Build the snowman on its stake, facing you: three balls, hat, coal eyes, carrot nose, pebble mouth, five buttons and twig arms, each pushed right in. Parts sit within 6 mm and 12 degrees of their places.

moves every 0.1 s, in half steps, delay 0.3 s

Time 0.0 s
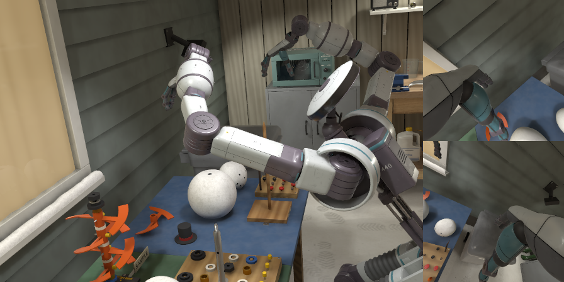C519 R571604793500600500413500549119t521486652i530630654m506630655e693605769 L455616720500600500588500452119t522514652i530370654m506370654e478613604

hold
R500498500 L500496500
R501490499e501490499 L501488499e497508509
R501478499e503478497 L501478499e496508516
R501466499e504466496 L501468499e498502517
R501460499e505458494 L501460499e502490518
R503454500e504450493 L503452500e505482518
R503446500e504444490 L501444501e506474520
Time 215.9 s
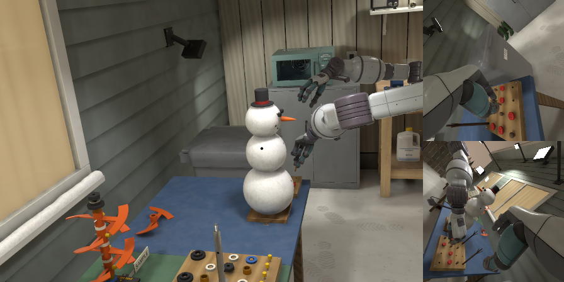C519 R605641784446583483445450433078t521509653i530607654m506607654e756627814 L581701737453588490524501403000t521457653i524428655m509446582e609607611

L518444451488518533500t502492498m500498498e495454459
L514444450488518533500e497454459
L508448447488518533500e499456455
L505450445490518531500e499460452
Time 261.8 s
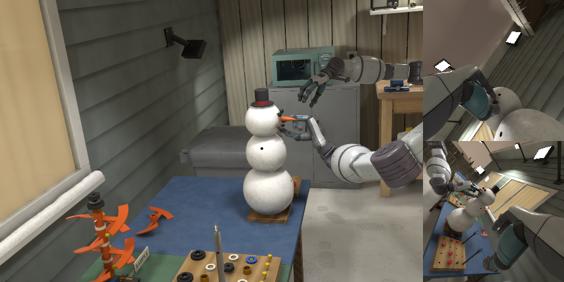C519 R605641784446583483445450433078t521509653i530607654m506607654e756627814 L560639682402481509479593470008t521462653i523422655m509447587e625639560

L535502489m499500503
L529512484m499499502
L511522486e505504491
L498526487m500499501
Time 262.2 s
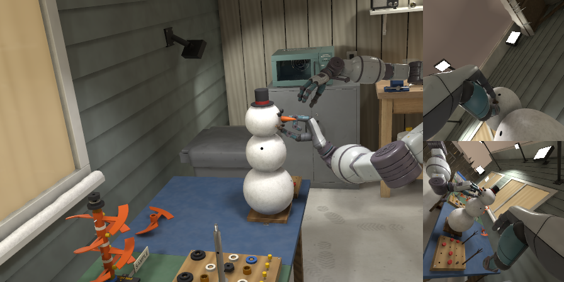C519 R605641784446583483445450433078t521509653i530607654m506607654e756627814 L563639682402481509479593470009t521463653i523421655m509447591e626640559

L493520493
L490512496
L489504500
L489498503
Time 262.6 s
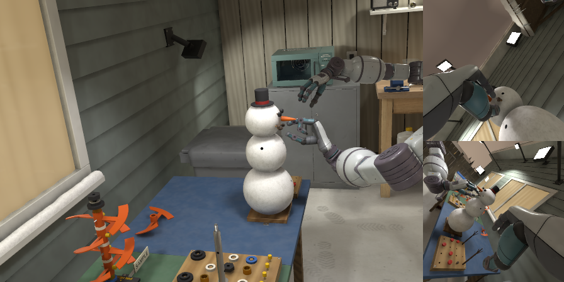C519 R605641784446583483445450433078t521509653i530607654m506607654e756627814 L565643679402481509479593471009t521463653i524421655m508446592e627641557

L490498505
hold
hold
hold
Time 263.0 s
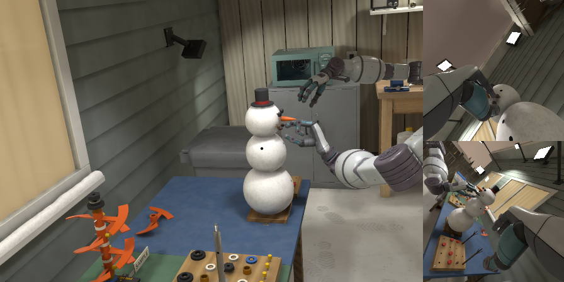C519 R605641784446583483445450433078t521509653i530607654m506607654e756627814 L563644679402481509479593471009t521463653i524421655m508446593e626641558

hold
L527504501498502496500
L554512507495502490500e507504487
L557528529491504480500e503508500
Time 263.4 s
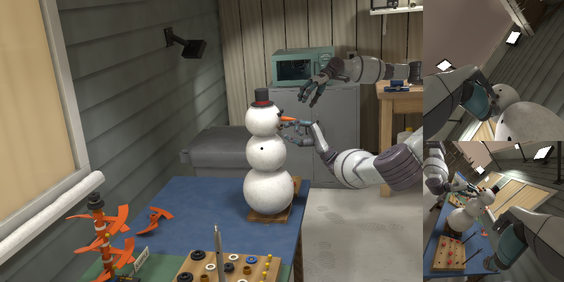C519 R605641784446583483445450433078t521509653i530607654m506607654e756627814 L562644679402481509479593470009t521463653i524421655m508446593e626641558

L541538555485504472500e498510520
L530546573482506467500e494512533
L528548578481506465500e491512538
L528550578481508465500e491512541
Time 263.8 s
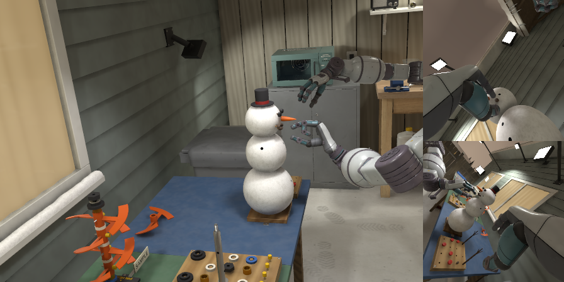C519 R605640783446583483445450433078t521509653i530607654m506607654e756627815 L572649685401494512490593465009t521463653i524421655m508446593e627643558

L529546577483508465500e490510546
L528544576483506465500e489506550
L528548576482506464500e487506554
L525546576482508464500e486504556
